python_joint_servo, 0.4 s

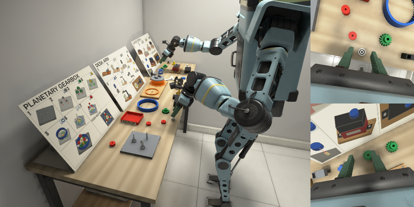R joints 40 35 -16 70 -151 66 17, 599 -472 86, 53 -13 -84, -25 -97 0, 45. L joints 16 47 -39 127 -160 82 53, 359 252 55, 44 1 -90, 1 -100 0, 46. Torso joints 518. Base. Camera 234 1082 576, 23 -84 -49, -96 -27 0
right.servo_j([0.707, 0.603, -0.288, 1.223, -2.641, 1.151, 0.299])
right.gripper.move(0.045)
left.servo_j([0.275, 0.816, -0.686, 2.208, -2.786, 1.425, 0.922])
left.gripper.move(0.046)
torso.move(0.518)
base.move(0.000, 0.000, 0.000)

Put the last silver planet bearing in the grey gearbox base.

left.servo_j([0.269, 0.790, -0.704, 2.138, -2.816, 1.370, 0.909])
left.gripper.move(0.031)
